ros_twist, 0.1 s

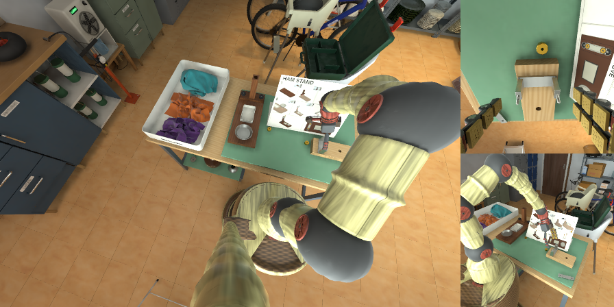R 449 -274 939, -7 -41 -91, 99 -17 0, 115. Base. Camera 31 195 1676, 36 3 -93, 10 -100 0

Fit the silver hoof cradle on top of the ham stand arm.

twist: {linear: {x: -0.006, y: -0.047, z: -0.099}, angular: {x: 0.00, y: 0.00, z: 0.00}}
gripper: {position: 0.102}
cmd_vel: {linear: {x: 0.000, y: 0.000}, angular: {z: 0.00}}
